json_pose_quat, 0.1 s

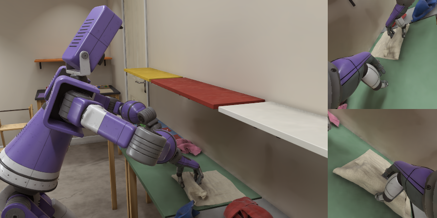R 489 -181 28, 7 1 -100, 100 1 7, 37, tips 16 18 125, 21 70 126, 4 70 125, -13 67 123. L 468 49 53, 0 0 -100, -71 71 0, 22, tips 15 -29 124, 21 -65 125, 4 -65 125, -12 -66 122. Base. Camera 17 -1287 605, 31 93 -22, 95 -32 -2
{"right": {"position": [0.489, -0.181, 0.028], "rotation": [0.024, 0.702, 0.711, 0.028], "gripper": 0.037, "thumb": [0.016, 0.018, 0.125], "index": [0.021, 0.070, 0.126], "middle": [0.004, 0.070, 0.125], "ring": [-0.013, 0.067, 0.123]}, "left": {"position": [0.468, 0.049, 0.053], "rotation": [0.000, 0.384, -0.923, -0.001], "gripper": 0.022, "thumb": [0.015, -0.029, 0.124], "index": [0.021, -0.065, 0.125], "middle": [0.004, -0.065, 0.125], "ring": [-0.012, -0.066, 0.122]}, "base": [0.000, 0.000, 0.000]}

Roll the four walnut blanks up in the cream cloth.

{"right": {"position": [0.487, -0.181, 0.028], "gripper": 0.022, "thumb": [0.016, 0.034, 0.122], "index": [0.020, 0.061, 0.124], "middle": [0.005, 0.065, 0.124], "ring": [-0.013, 0.064, 0.122]}, "left": {"thumb": [0.015, -0.028, 0.124], "index": [0.021, -0.066, 0.125]}}
